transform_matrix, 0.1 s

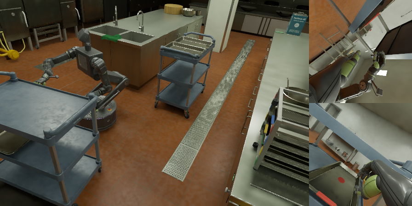R 615 124 731, 51 37 -78, 64 44 63, 26, tips 15 26 124, 21 67 125, 4 67 125, -13 67 121, -28 70 109. L 401 115 666, 36 -20 91, -81 42 41, 30, tips 55 -104 74, 27 -144 97, 4 -154 102, -18 -145 97, -40 -124 84. Base. Camera 1128 1957 1762, -63 -55 -55, -69 72 7
right matrix: -0.571 0.640 0.514 0.615 0.821 0.438 0.368 0.124 0.011 0.631 -0.775 0.731; gripper: 0.026; thumb: 0.015 0.026 0.124; index: 0.021 0.067 0.125; middle: 0.004 0.067 0.125; ring: -0.013 0.067 0.121; little: -0.028 0.070 0.109
left matrix: 0.459 -0.812 0.361 0.401 0.888 0.415 -0.197 0.115 0.010 0.411 0.912 0.666; gripper: 0.030; thumb: 0.055 -0.104 0.074; index: 0.027 -0.144 0.097; middle: 0.004 -0.154 0.102; ring: -0.018 -0.145 0.097; little: -0.040 -0.124 0.084
base: 0.000 0.000 0.000

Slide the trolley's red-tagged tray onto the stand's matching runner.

right matrix: -0.571 0.641 0.513 0.614 0.821 0.438 0.367 0.123 0.011 0.631 -0.776 0.711; index: 0.021 0.066 0.125; little: -0.027 0.070 0.109
left matrix: 0.459 -0.811 0.361 0.401 0.888 0.415 -0.197 0.115 0.010 0.411 0.911 0.646; thumb: 0.056 -0.104 0.074; middle: 0.004 -0.153 0.102
